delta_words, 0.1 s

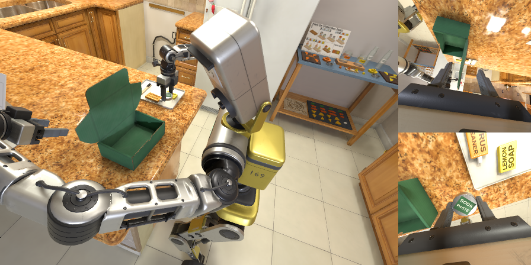R -82 563 820, 0 100 0, 45 0 89, 52. L -354 425 402, 31 65 70, -92 0 40, 60. Base. Camera 677, 9 69 71, 99 -13 0

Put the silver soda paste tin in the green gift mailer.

R left 7 up 2 near 54 ccw 1 close 7 L right 0 B500500500
